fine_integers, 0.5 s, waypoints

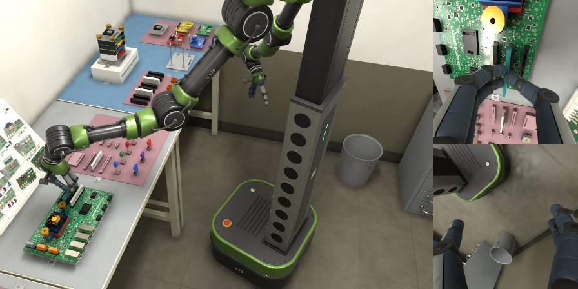R 293 -377 680, -26 18 -95, 83 -46 -31, 126, tips 0 -75 146, 12 74 147, -12 74 147. L 446 730 933, -15 -5 -99, 93 33 -16, 0, tips 0 8 144, 12 -7 146, -12 -7 146. Base. Camera -439 1191 2000, 38 -61 -70, -83 -55 2
29306,-37726,68048,-24572,-14325,1893,12610,0,-7486,14559,1152,7367,14672,-1152,7367,14672,44582,73017,93294,-17564,-24857,1949,0,0,768,14372,1151,-729,14608,-1152,-717,14619,0,0,0

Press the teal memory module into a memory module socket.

29309,-37764,68022,-24561,-14320,1890,12610,0,-7483,14560,1152,7361,14675,-1152,7361,14675,44603,72947,92540,-17710,-25036,1866,71,0,-2543,11969,1152,2261,12714,-1151,2367,12636,-12,31,-1
